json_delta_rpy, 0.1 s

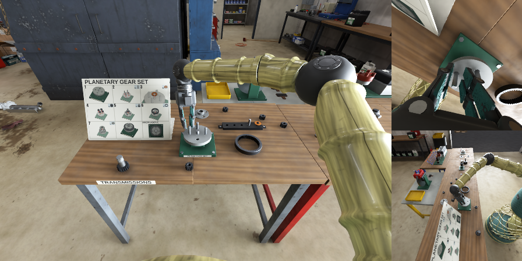R 742 181 969, -29 -12 -95, 48 -88 -3, 24. Base. Camera 134 17 1448, 75 16 -64, 20 -98 0

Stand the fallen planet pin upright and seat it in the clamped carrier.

{"arm": {"position": {"x": 0.1, "y": -0.1, "z": 2.8}, "rotation": {"roll": 0.3, "pitch": -0.2, "yaw": 0.0}}}
